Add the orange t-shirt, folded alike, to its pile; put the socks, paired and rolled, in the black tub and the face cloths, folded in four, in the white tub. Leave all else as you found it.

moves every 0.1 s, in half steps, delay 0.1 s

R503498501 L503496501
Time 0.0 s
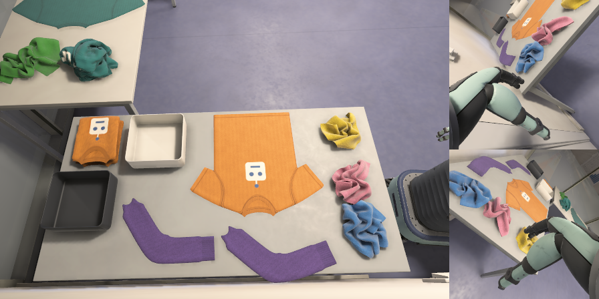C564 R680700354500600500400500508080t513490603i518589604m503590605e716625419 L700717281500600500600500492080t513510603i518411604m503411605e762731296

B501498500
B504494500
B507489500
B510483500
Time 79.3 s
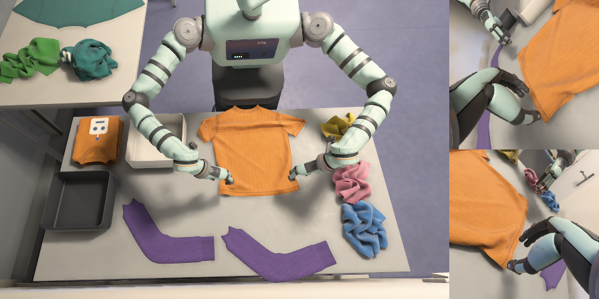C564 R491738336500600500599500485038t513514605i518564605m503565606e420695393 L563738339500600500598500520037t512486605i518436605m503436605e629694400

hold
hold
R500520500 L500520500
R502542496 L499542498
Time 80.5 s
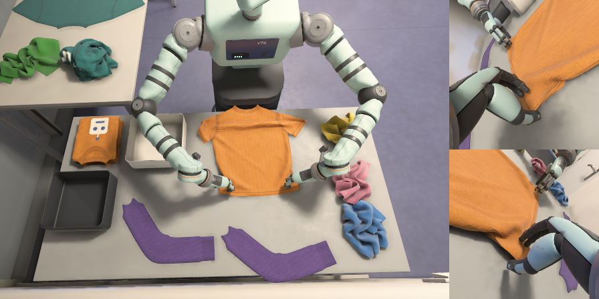C564 R492756334500600500599500485038t513514605i518564605m503565606e424705393 L562755337500600500598500520037t512486605i518436605m503436605e626703400

R501510502 L499512503
R499506503 L499508503
R499504503
hold
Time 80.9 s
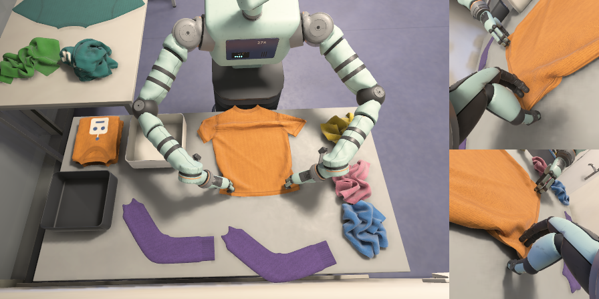C564 R492758334500600500599500485037t513514605i518564605m503564605e425706393 L562758338499600499598501520037t512486605i518436605m503436605e625705401

hold
Rt500503500i500497500m500497500 Lt500497500i500503500m500503500
Rt500505499m500498500 Lt500495500m500501500
Rt501516497i500490499m500495499 Lt501485497i500510498m500505499
Rt500503500i500498500m500499500 Lt500497500i500502500m500501500
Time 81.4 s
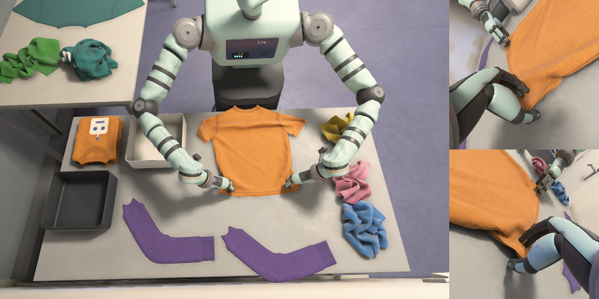C564 R492758334501600500599499485032t513517604i518562605m503562605e425707393 L562758338499600499598501520032t513483605i518438605m503437605e625705401

Rt500511498i500492499m500495499 Lt501489497i500508498m500505499
Rt499497501i500499500m500499500 Lt502480493i499514496m500508498
Rt500503500i500497500 Lt503472488i499520493m500511497
Rt501511497i500491498m500496499 Lt502480492i500515495
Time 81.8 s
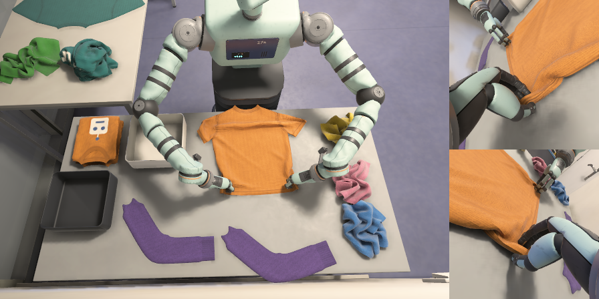C564 R492758334501600500599499485021t513524604i518557605m503559604e425707393 L562758338500600500598501520002t514463599i517451602m503446603e625705401

Rt502521492i499486496m500493498 L498498501t501489496i500510497m500506499
Rt504530485i499479492m501488496 Lt501491497i500510498
Rt502520490i499484494 Lt501495498i499508498m500502501
Rt502516492i500485494m500493498 Lt501494498i500509498m500502501
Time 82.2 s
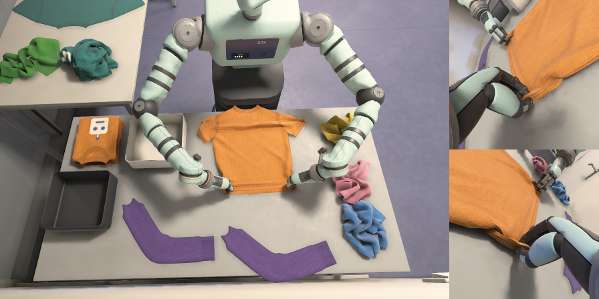C564 R492758334500600500599500485000t514540599i517550603m504551602e425707393 L562758337500600500598500520000t514462600i517451604m503451602e625705400

Rt503517491i499483493m500493498
Rt503519490i499481492m500492498 Lt501491497i500511497m500503500
Rt504520488i499480491m500492497 Lt503480489i499518492m501507497
Ri502479491m501492497 Lt503477487i498520490m501508496
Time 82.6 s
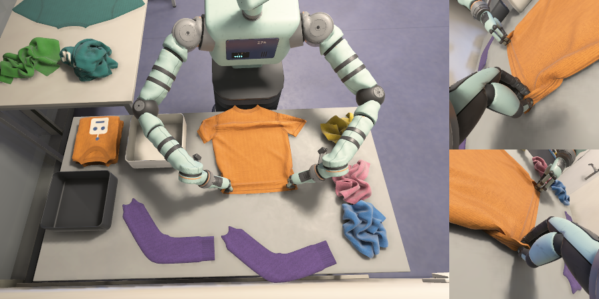C564 R492758334500600500599500485000t512541599i516549604m503549603e425707393 L562758337500600500598501520000t514462601i518452604m504453603e625705400

Rt505521487i500478490m501491497 Lt504475485i499521489m500508496
Li500522489
Rm500491496 Lt504475485m500508497
Rt504523486i499478489m500490496 Li499523489m501508497
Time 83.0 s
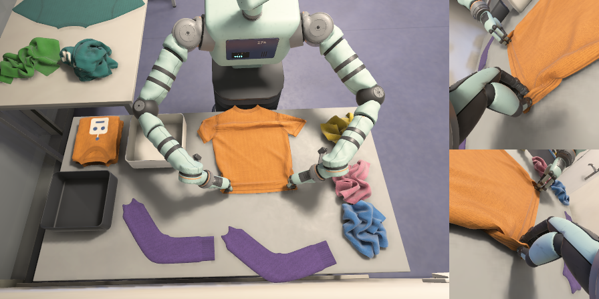C564 R492758334500600500599500485000t513540600i518548604m504548604e425706393 L562758337499600500598501520000t513461601i517453605m503454603e625705400

Lt505475484i499523488
Lm501509496
Rt505523486 Lt505474484
R496494500i499477488m500490495 L503492501
R495482499 L502480499i499523488
R495472496t505524485 L501470497m500509496
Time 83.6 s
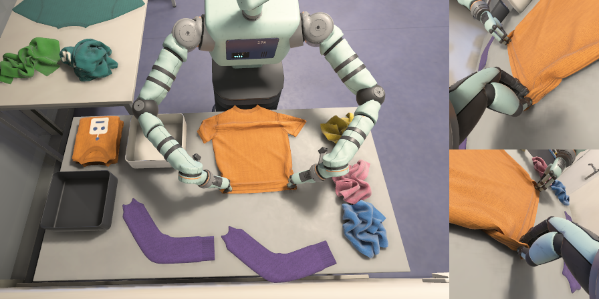C564 R492757334500600500599500485000t512541600i518548605m503548604e425706393 L562756337500600500598500520000t513461601i517453605m504455603e625704400

R495468496m501490495 L500468496
R494472497 L501472495t505473483i498524487
R494476494 L500476493m501510495
R495482491 L502482492
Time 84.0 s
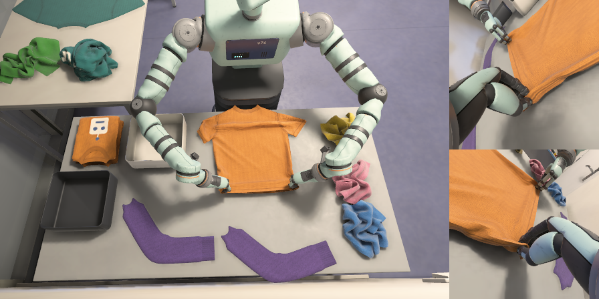C564 R491751332500600500599500485000t513541600i518548605m503548604e425703392 L562751335500600500598500520000t513461601i518454605m504455603e625701399

R495486491 L501486490
R495488491 L500488488
R494488490 L500488488
R495488487 L501490486
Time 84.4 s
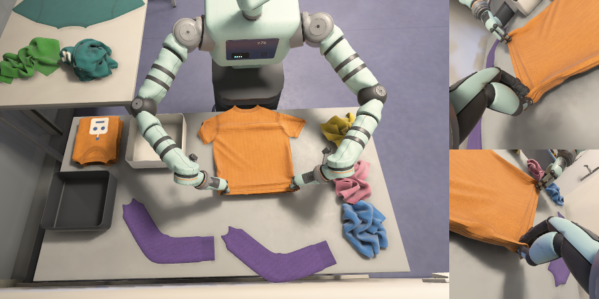C564 R490749330500600500599500485000t513541600i518548605m503548604e426702391 L563748332500600500598500520000t513461602i519454605m505455604e623700397

R496490484 L500490484
R495492482m501489495 L502490483
R495492482 L501492481
R494492481 L500492479
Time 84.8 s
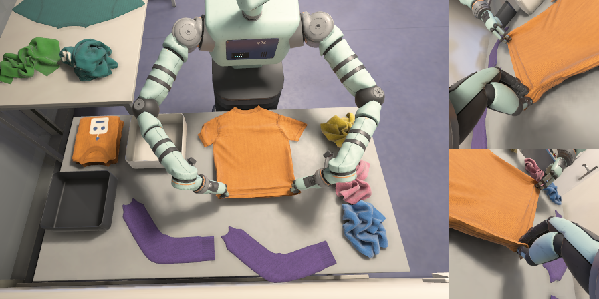C564 R489747325500600500599500485000t513541600i518548605m503548604e429701389 L563747328500600500598500520000t513461602i519454605m505455604e620700395

R494492478 L501492478
R493494476 L503496477
R493496476 L502496476
R496496484 L501496481
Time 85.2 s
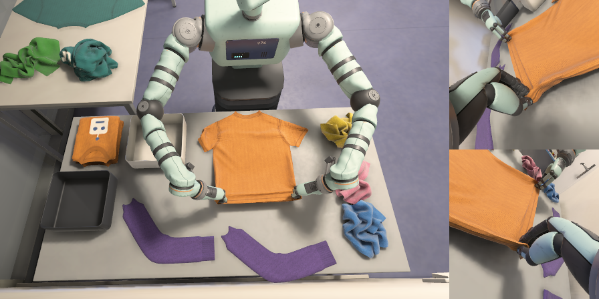C564 R488747320500600500599500485000t513541600i518548605m503548604e433700387 L563746322500600500598500520000t513461602i519454605m505455604e615699392

hold
hold
hold
hold
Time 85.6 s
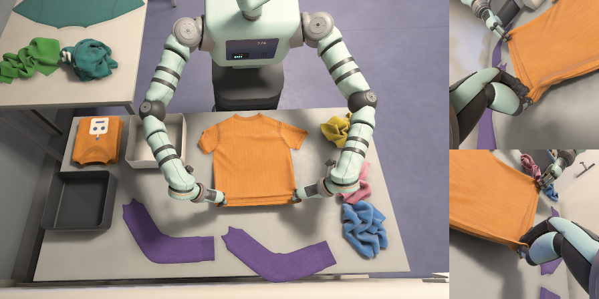C564 R487747319500600500599500485000t513541600i518548605m503548604e434700386 L563746321500600500598500520000t513461602i519454605m505455604e613699391

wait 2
R498500501
R499512498 L500506500
R500524496 L499516498
R498528497 L496520498
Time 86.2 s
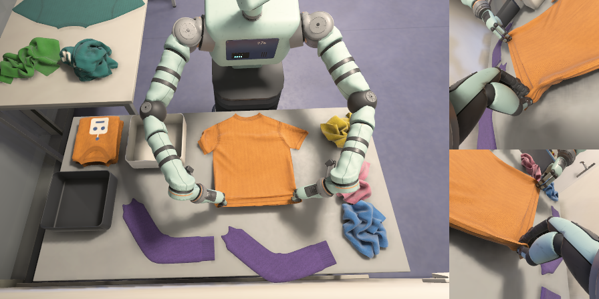C564 R487749318500600500599500485000t513541600i518548605m503548604e436701386 L563748321500600500598500520000t513461602i519454605m505455604e612700391

R498526497 L496520498
R498522497 L498520497
R499518498 L496520498
R498510501 L496520498
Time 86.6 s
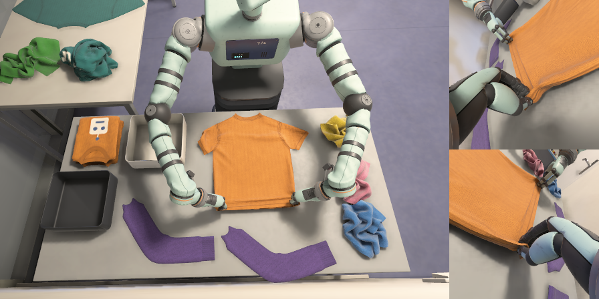C564 R487755317500600500599500485000t513541600i518548605m503548604e439703386 L562753319500600500598500520000t513461602i519454605m505455604e609702390

R499504503 L499518498
R499502503t503516491i499482492m501492496 L498508501
R498498504t501500500i499494498m501499499 L499500503
R497494502t501486504i500503500m500505501
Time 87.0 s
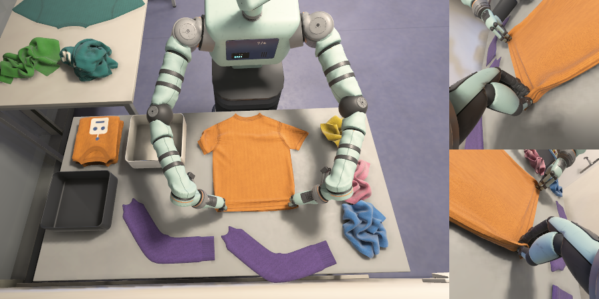C564 R487757316500600500599500485000t512541600i516549605m503548604e440704386 L561756318500600500598500520000t513461602i519454605m505455604e607704389

R495494503t501486504i502503500m500503500
Rt502480503i501509500m500508500
R498494504t500491501i501504500m500503500
R499486505t500492500i500506500m500506500
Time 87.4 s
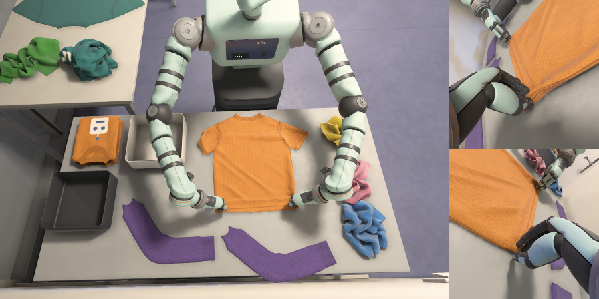C564 R486756316500600500599500485016t513525604i518554605m503554605e439704386 L561757318500600500598500520000t513461602i519454605m505455604e607704389

R500478507t500498500i500502500m500502500
R500470512t500497500i500504500m500504500
R499462514e486480499
R500458516t500497500i500504500m500504500
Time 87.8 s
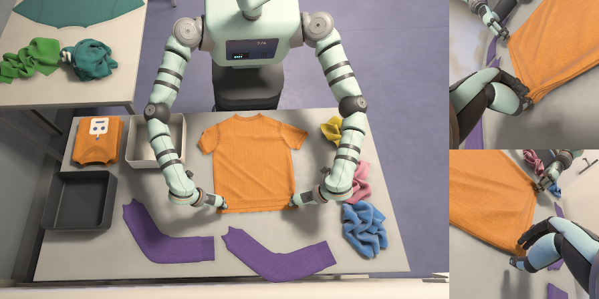C564 R486752318500600500599500485025t513520604i518558605m503558605e435701386 L561757318500600500598500520000t513461602i519454605m505455604e607703390

R500458516t500497500
R501462518501506502500
R502466520502512503500
R503466521503512505500
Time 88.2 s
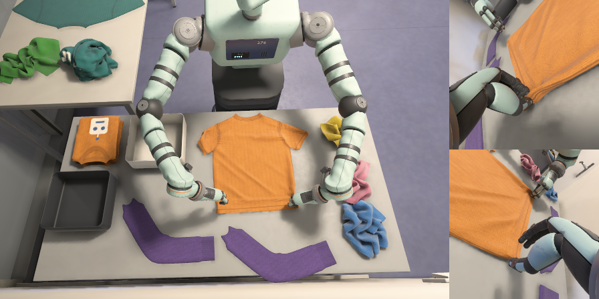C564 R486744321499600500598501482031t513518604i518561605m503561605e430697388 L561757318500600500598500520000t513461602i519454605m505455604e607703389

R505466525503512505500
R506468527503514505500
R510468529503514505500t500499500i500501500m500501500
R511468531503512505500
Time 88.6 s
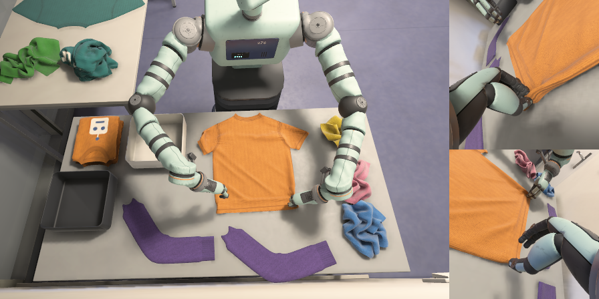C564 R487738325495600502596505473031t513517604i518561605m503561605e426693389 L561757318500600500598500520000t513461602i519454605m505455604e607703389

R513468534504512502500
R512468537504514502500
R514468540503514505500
R517468541503512505500
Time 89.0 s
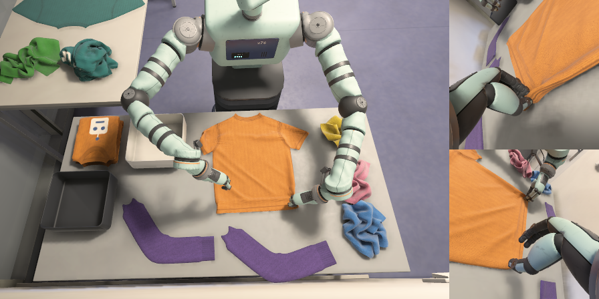C564 R490730333492600505592510462033t513517604i518562605m503562605e421686391 L561757318500600500598500520000t513461602i519454605m505455604e607703389

R518468543503512505500t500499500i500501500
R520468546503512505500
R521468548503514505500m500501500
R523470552503514505500
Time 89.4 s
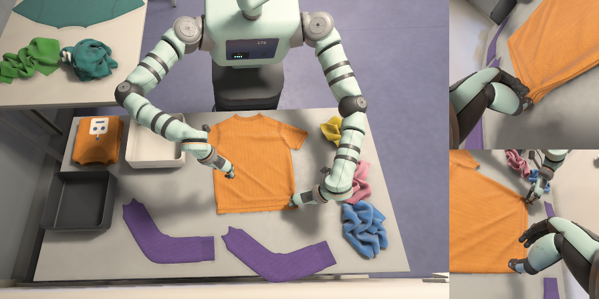C564 R494724343488599508588514454034t513516604i518563605m503562605e419680392 L561757318500600500598500520000t513461602i519454605m505455604e607703389

R524470553503512505500
R525470555505512504500
R524470558505512504500
R526470561503514505500
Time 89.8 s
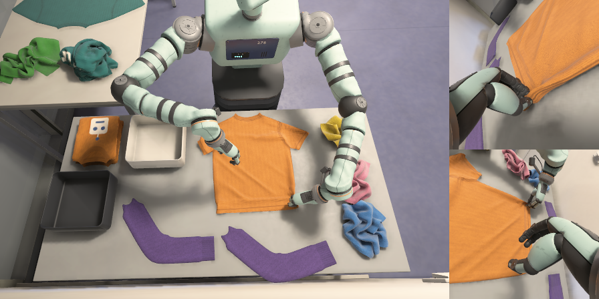C564 R499718354485598511582519446034t513516604i518563605m503563605e419673392 L561757318500600500598500520000t513461602i519454605m505455604e607703389

R527470563503514505500t500499500i500501500
R530470564503512505500
R529470566503512505500m500501500
R531470570505514504500
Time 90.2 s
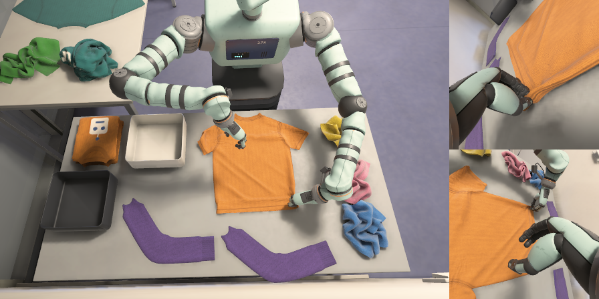C564 R505712368483597514575523438035t512515604i518564605m503563605e423664391 L561757318500600500598500520000t513461602i519454605m505455604e607703389

R529474566505512504500
R519484542502506503500
R506492515
hold
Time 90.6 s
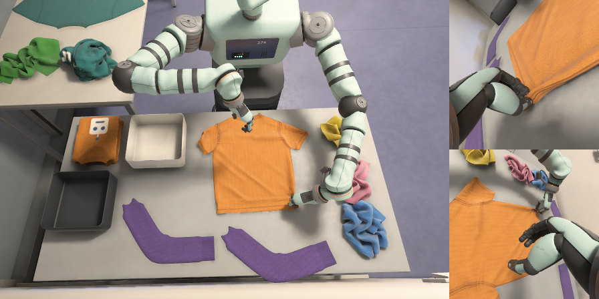C564 R510708379481597517570526433036t512515604i518564605m503564605e427659390 L561756318500600500598500520000t513461602i519454605m505455604e607703389

hold
R537508509498498497500
R576520516497496495500
R589524518497496495500
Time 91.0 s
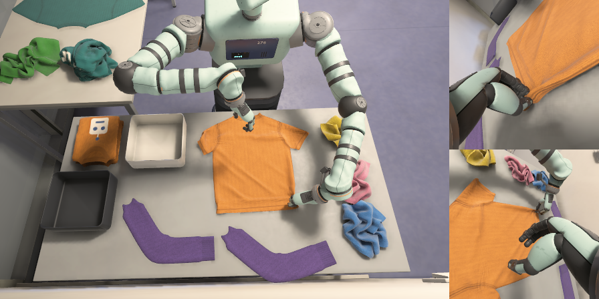C564 R515709380482597517571524434036t512515604i518564605m503564605e435659386 L561756318500600500598500520000t513461602i519454605m505455604e607703389

R586526518496496493500
R582526518494494494500
R576526516494494494500
R573524516495496491500
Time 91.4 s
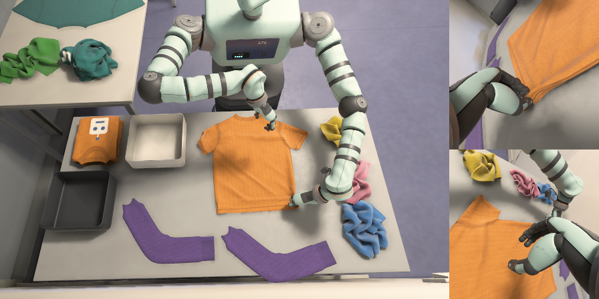C564 R534716383484598513574520436036t512515604i518564605m503564605e452663380 L561757318500600500598500520000t513461602i519454605m505455604e607703389

R571526515495496491500
R566526515494494494500
R564526514494494494500
R558528513495496491500
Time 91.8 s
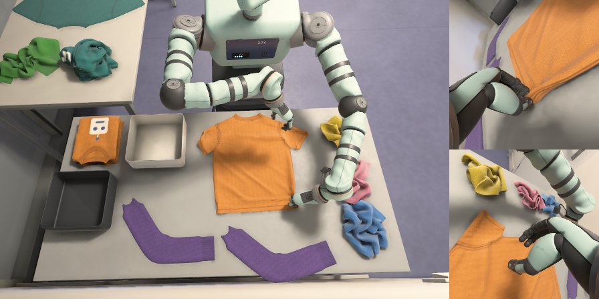C564 R550722386488599509577515438036t512515604i518564605m503564605e466668379 L561757318500600500598500520000t513461602i519454605m505455604e607703389

R554528513495496491500
R550528511496494493500
R547528510494494494500
R541528511494494494500
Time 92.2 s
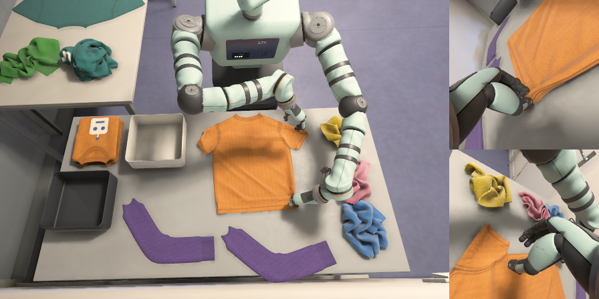C564 R562729388492600506580510441036t512515604i518564605m503564605e476675379 L561757318500600500598500520000t513461602i519454605m505455604e607703389

R535528510496496493500
R532528507496496493500
R527528507496494493500
R523528508493494492500
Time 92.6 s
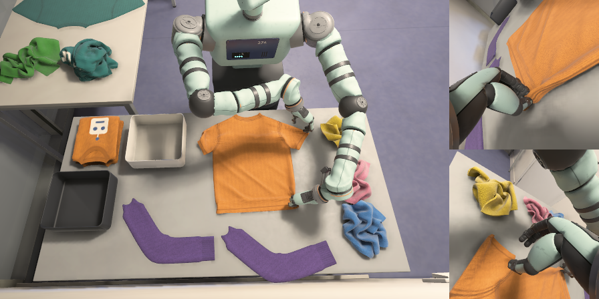C564 R570736389496600503582505444036t512515604i518564605m503564605e482682380 L561757318500600500598500520000t513461602i519454605m505455604e607703389

R517528506494496494500
R515530505498498497500
R514532504
R511532503
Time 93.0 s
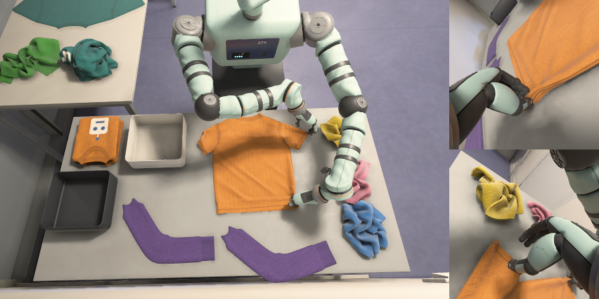C564 R575743390499600500584501446036t512515604i518564605m503564605e485688382 L561757318500600500598500520000t513461602i519454605m505455604e607703389

R509534504
R509534504
R506532503
R504528502
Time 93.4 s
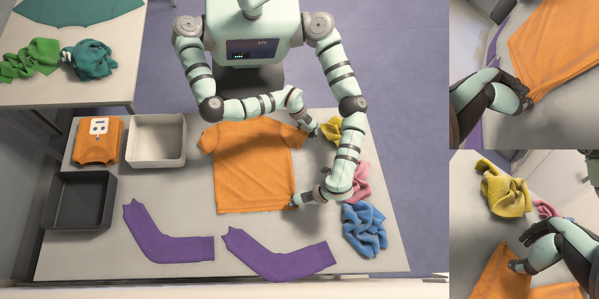C564 R577750390499600500584501446036t512515604i518564605m503564605e487693383 L561757318500600500598500520000t513461602i519454605m505455604e607703389

R502524503
R499518503
R498514501
R498510501
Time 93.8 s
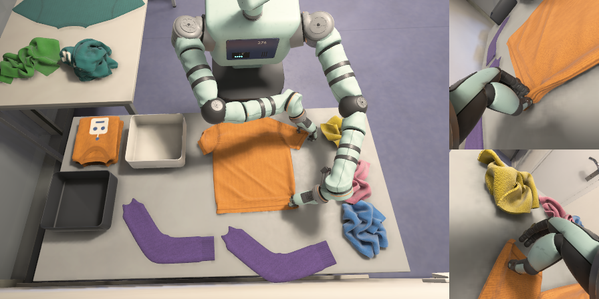C564 R578756390500600500584501446036t512515604i518564605m503564605e487697384 L561757318500600500598500520000t513461602i519454605m505455604e607703389

R499508503
hold
hold
Rt501499501
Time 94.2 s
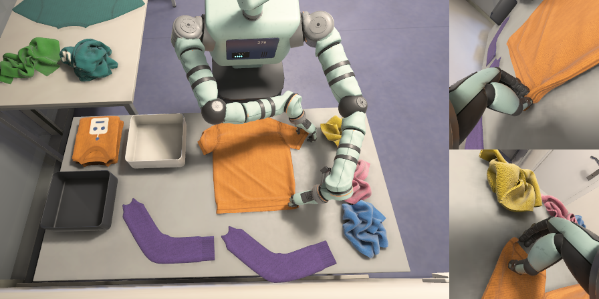C564 R578758390499600500584501446036t512515604i518564605m503564605e488698385 L561756318500600500598500520000t513461602i519454605m505455604e606703389

hold
Rt501502500i500498500m500498500
R495502503t501504500m500499500
R493502504t502514498i499492499m500496499
R493502504499500498500t501504500i500497500m500496500
R493502504t501503500i500496500m500496500
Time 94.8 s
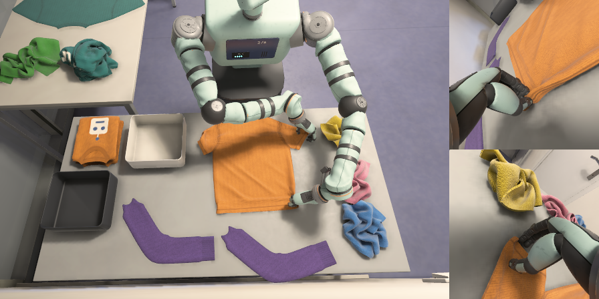C564 R577758391499600500584501446027t512521604i518559605m503562605e487698384 L561757318500600500598500520000t513461602i519454605m505455604e606703389

R493502504t500501501i500498501m500496501
R493500504i500497500m500496500
R491500505t500500501i500496500m500495500
R491502505t500501501i500495500m500495500
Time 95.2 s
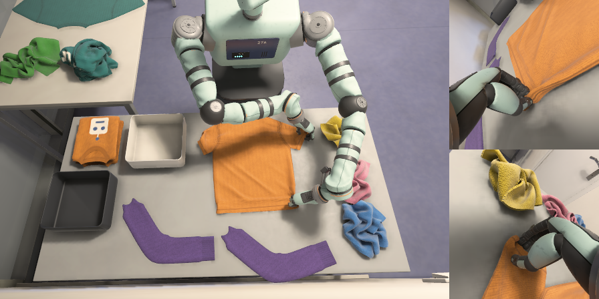C564 R576758391500600500584500446019t513525604i518557605m503557605e486698384 L561757318500600500598500520000t513461602i519454605m505455604e606703389

R491502505t500501501m500495500
R491502505t500501501i500496500m500495500
R493502504t500501501i500495500m500495500
R493502504t500501501i500495500m500495500
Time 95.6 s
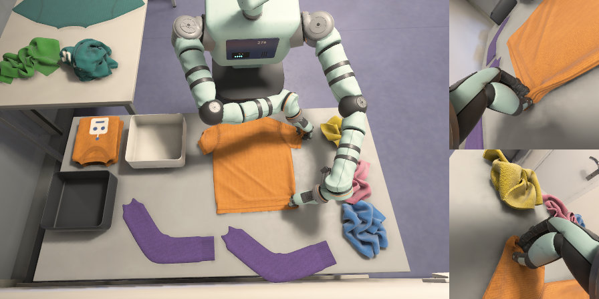C564 R575758392500600500584500446008t513531604i518552605m503551605e485699384 L561756318500600500598500520000t513461602i519454605m505455604e606703389

Rt500501501i500495500m500495500
Rt500501501i500494500m500495500
R497502502t500502501i500494500m500494500
Rt500503500i500493499m500494499
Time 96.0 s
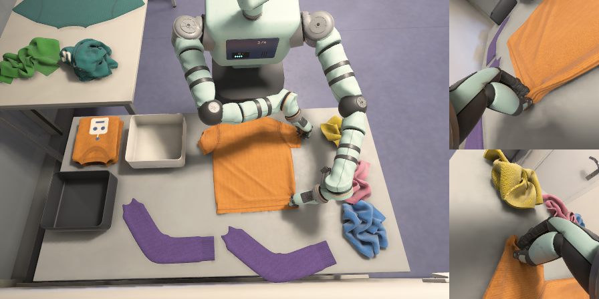C564 R575758392500600500584500446001t513533604i518548606m503547606e485699384 L561756318500600500598500520000t513461602i519454605m505455604e606703389

Rt500504500i500492498m500493499
Rt500502499i500495498
Rt502517493i498486494m501492496
Rt504531484i497477489m502487493
R495496503500498500500t506539476i497472484m502485490 L497492502
